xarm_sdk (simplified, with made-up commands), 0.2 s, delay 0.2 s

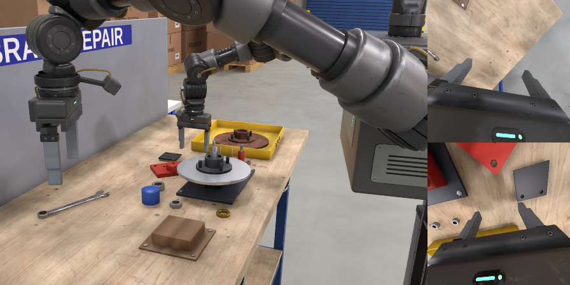R 595 -490 46, 0 0 -100, 99 -11 0, 80. L 619 311 272, 0 0 -100, -27 96 0, 110. Base. Camera 234 946 544, 19 -93 -31, -98 -21 3
right.set_servo_cartesian([594.8, -489.6, 46.3, -180.0, -0.2, 83.5])
right.set_gripper_position(618)
left.set_servo_cartesian([618.7, 311.5, 271.8, 179.9, -0.1, -164.1])
left.set_gripper_position(850)
base.move(0.0, 0.0, 0.0)

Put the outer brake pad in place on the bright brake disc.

right.set_servo_cartesian([665.1, -467.7, 34.5, -180.0, 0.1, 84.6])
left.set_servo_cartesian([619.9, 312.3, 270.9, 179.9, -0.1, -164.1])
base.move(0.1, 0.0, 0.0)
